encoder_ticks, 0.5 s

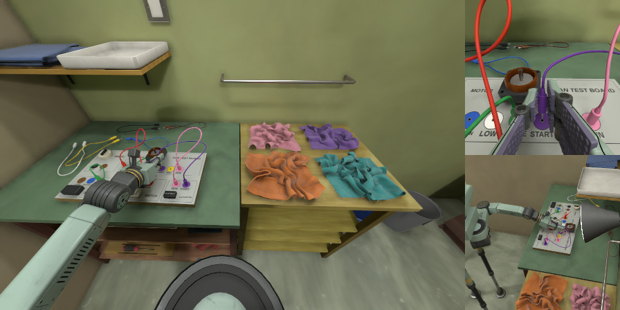R joints -107 81 89 130 113 31 -18, 718 197 74, 89 -21 -40, -23 -97 1, 13. Torso joints 555. Base. Camera 237 -15 510, 72 -13 -69, -18 -98 0
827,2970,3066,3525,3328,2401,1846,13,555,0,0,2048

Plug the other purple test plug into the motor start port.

824,2960,3077,3524,3339,2397,1850,11,555,0,0,2048
